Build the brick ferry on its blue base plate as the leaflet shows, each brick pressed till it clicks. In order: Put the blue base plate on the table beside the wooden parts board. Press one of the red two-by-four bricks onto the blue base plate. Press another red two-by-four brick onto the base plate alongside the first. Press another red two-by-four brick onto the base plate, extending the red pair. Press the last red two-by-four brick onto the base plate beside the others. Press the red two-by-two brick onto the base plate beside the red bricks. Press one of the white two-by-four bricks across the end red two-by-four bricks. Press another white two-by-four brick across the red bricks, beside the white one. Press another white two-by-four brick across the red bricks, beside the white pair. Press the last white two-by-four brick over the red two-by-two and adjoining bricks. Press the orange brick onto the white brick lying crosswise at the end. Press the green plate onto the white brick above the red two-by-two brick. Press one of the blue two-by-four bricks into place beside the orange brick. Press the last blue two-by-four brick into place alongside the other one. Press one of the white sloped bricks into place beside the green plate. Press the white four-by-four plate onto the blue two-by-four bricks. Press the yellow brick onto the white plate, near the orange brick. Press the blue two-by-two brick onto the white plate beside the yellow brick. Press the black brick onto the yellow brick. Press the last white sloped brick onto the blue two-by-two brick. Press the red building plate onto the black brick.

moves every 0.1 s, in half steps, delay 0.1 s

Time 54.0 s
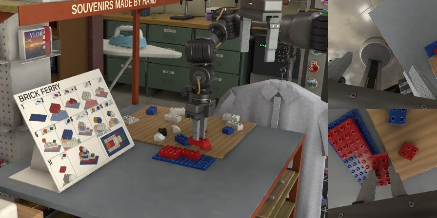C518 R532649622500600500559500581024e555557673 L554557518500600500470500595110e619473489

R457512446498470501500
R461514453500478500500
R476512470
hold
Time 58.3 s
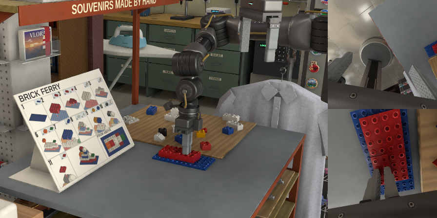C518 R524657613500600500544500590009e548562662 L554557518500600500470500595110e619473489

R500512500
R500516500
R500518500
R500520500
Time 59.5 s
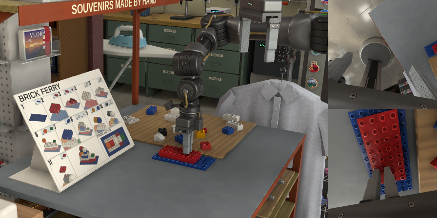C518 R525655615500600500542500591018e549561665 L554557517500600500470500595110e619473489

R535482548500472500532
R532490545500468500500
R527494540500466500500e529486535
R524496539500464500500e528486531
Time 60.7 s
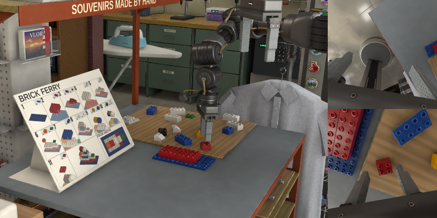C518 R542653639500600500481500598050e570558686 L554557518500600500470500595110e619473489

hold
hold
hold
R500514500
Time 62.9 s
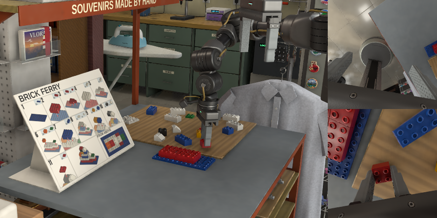C518 R542656639499600499481500598030e569559685 L554557518500600500470500595110e619473489

R494474460502516499500
R489484451501526498500
R491494450499534498500e460494466
R492498454500538500500
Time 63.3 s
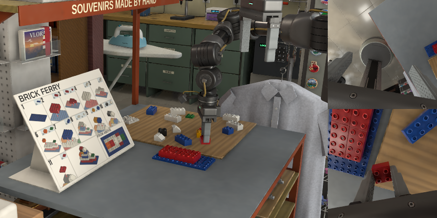C518 R540653628500600500501500600030e562558680 L554557517500600500470500595110e619473489

R494500458500538500500
R494500458500536500500
R494500458500536500500
R492500454500538500500
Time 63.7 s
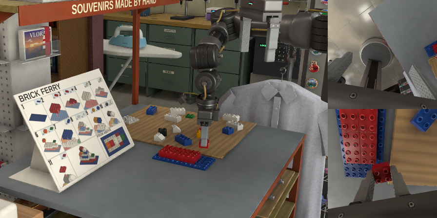C518 R539652621500600500524500597030e556559673 L554557518500600500470500595110e619473489

R492504452500534500500
R492512452500528500500
R493512462498520501500
R496506480
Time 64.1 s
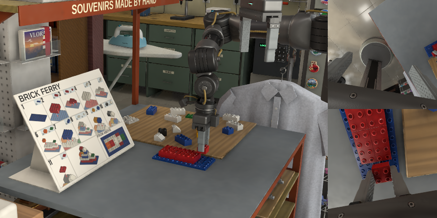C518 R537654612500600500543500590030e550561665 L554557517500600500470500595110e619473489

hold
hold
hold
R500510500
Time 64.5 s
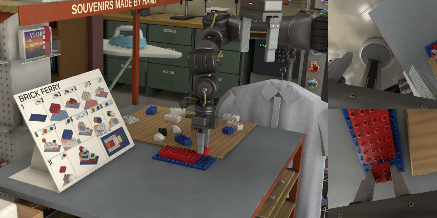C518 R537654611500600499544501590030e550561665 L554557518500600500470500595110e619473489

R500520500
R500524500
R498520501
R498516501
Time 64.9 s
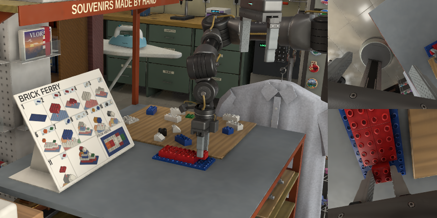C518 R537659611500600499544500590030e550563665 L554557518500600500470500595110e619473489

R500512500
R500512500
R500514500
R500514500
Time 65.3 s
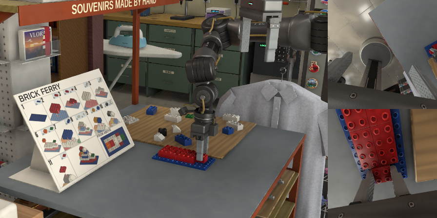C518 R537661612500600500544500590030e549565664 L555557517500600500470500595110e619472489

R500518500
Re496500493
hold
hold
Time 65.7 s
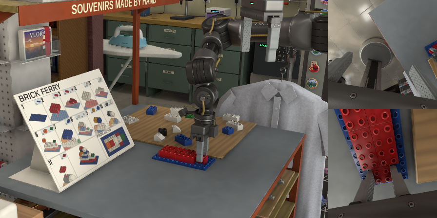C518 R537662612500600500544500590030e549564664 L555557517500600500470500595110e619472489

hold
hold
R500506500
R500500500500500500513
hold
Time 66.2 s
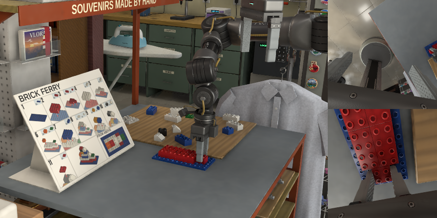C518 R537662612500600500544500590030e549564664 L555557517500600500470500595110e619473489

R500498500
hold
R502492501
R504470505
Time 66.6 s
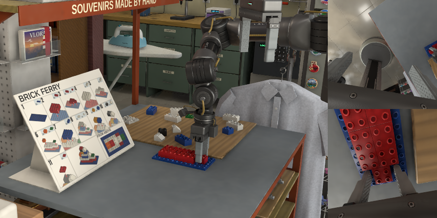C518 R537661612500600500544500590043e549564664 L554557517500600500470500595110e619472489

R507448515500498500540
R520446544500490500500
R535458573500482500500
R544478597500472500500
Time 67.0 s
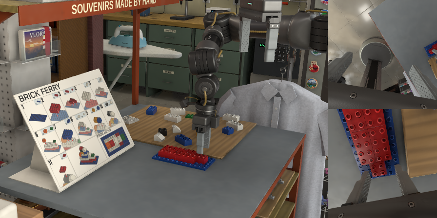C518 R539652617499600500540500592061e556558673 L554557517500600500470500595110e619472489

R548492604502466499500
R546500603501462498500
R544500597499460498500
R542500590500460500500
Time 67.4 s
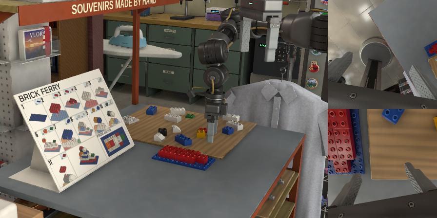C518 R549651638500600500517500599083e575558690 L554557518500600500470500595110e619472489

R541500588501458502500
R539500586502458499500
R539500586502460499500
R539502588500460500500
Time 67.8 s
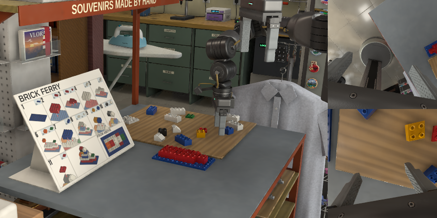C518 R557650656500600500488500599083e595558699 L554557518500600500470500595110e619472489

R541502588500458500500e600504526
R542500592500458500500
R545500595500460500500
R548500603502462499500e585484512
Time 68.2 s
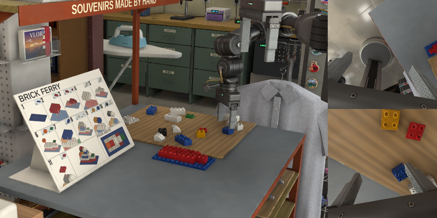C518 R566651675500600499460501592083e615558704 L554557518500600500470500595110e619472489

R546502605502464499500
R540510592500472500500
R532516570500482500500
R518512538502490501500
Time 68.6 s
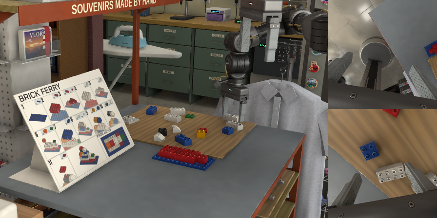C518 R575653696500600499440501580083e628555705 L555557518500600500470500595110e619473489

hold
R500500500
R499500498500500500500
hold
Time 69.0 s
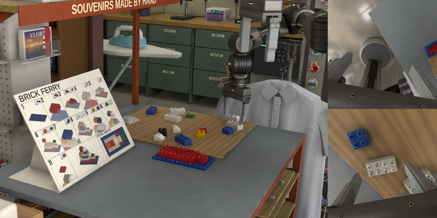C518 R576653698500600500439500579083e629555705 L554557517500600500470500595110e619473489

hold
R502514499
R501528498
R501532498
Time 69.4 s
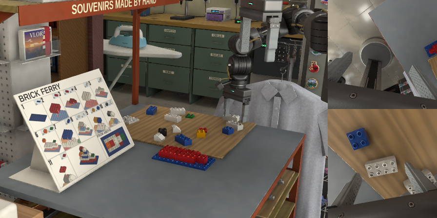C518 R576656697500600500439500579083e628555705 L554557518500600500470500595110e619473489

R499528498
R500522500
R500514500
R502506499
